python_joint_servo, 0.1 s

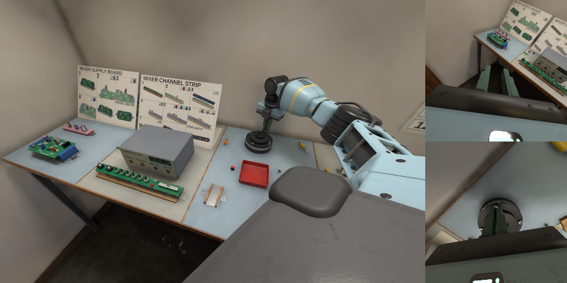R joints 83 67 -54 54 75 -92 -112, 478 -663 80, -1 0 -100, -100 -9 1, 4. L joints 55 79 -27 121 63 -37 -156, 551 350 263, 85 -34 -41, -37 -93 0, 25. Torso joints 450. Base. Head -40 40. Camera 153 -55 534, 59 -49 -64, -64 -76 0
right.servo_j([1.446, 1.161, -0.936, 0.942, 1.307, -1.604, -1.947])
right.gripper.move(0.004)
left.servo_j([0.956, 1.381, -0.480, 2.120, 1.095, -0.654, -2.716])
left.gripper.move(0.025)
torso.move(0.450)
base.move(0.000, 0.000, 0.000)
head.move(-0.700, 0.696)

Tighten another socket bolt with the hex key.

right.servo_j([1.434, 1.153, -0.907, 0.937, 1.293, -1.615, -1.619])
right.gripper.move(0.000)
left.servo_j([0.955, 1.382, -0.480, 2.120, 1.096, -0.653, -2.716])
head.move(-0.697, 0.697)
